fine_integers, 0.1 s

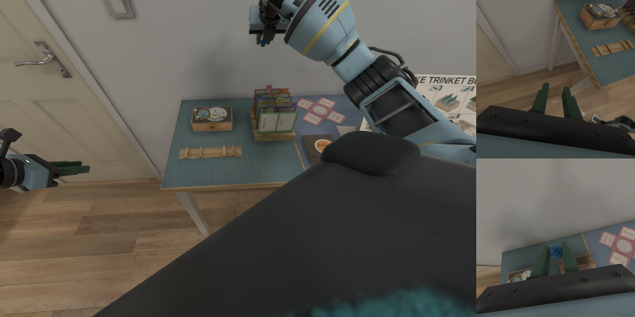R 666 -493 320, 58 -39 -71, -55 -84 1, 23. L 660 184 119, 34 -60 -73, -87 -49 0, 27. Base. Head -34 53. Camera 160 -42 535, 50 -34 -80, -56 -83 0
66563,-49320,31979,26080,-7722,10628,2327,65953,18401,11878,22625,-13225,8943,2666,0,0,0,-6004,9210

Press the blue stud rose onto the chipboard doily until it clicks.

67787,-45629,29665,26197,-7505,10668,12,65955,18402,11844,22622,-13224,8945,2666,4,-9,-1,-5999,9210
